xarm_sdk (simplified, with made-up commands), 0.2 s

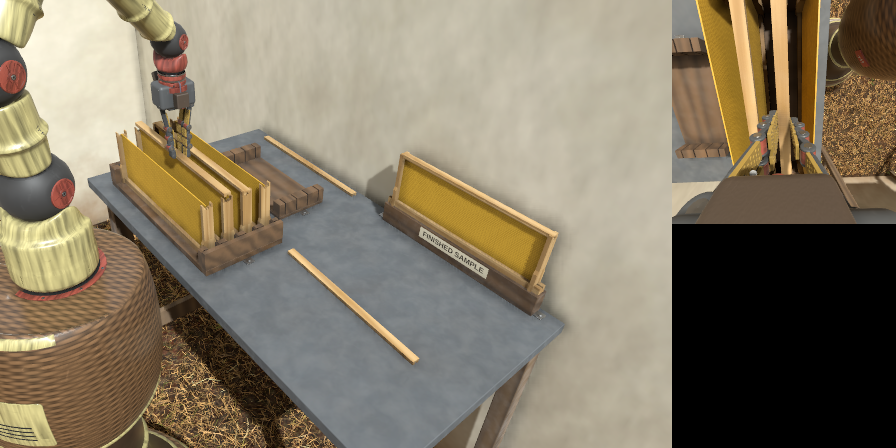R 476 -59 205, 0 0 -100, -80 60 0, 18. Base. Camera -699 -638 895, 81 11 -58, 19 -98 8
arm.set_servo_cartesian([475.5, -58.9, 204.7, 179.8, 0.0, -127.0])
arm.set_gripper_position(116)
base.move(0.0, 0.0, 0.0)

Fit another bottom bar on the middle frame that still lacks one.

arm.set_servo_cartesian([476.2, -59.2, 200.2, 179.8, 0.1, -127.0])
arm.set_gripper_position(52)
base.move(0.1, 0.1, 0.0)
